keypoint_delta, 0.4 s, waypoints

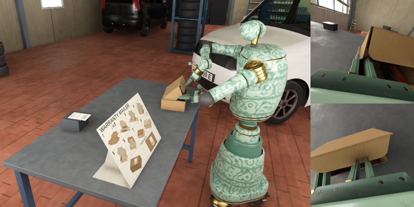R 261 615 1676, -57 81 15, 25 0 97, 16. L 210 660 1528, -96 17 22, 22 -1 97, 16. Base. Camera 1571, 2 43 90, 100 -4 0

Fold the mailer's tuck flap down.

R500501500499499500499499500 L527490462500510494502509494
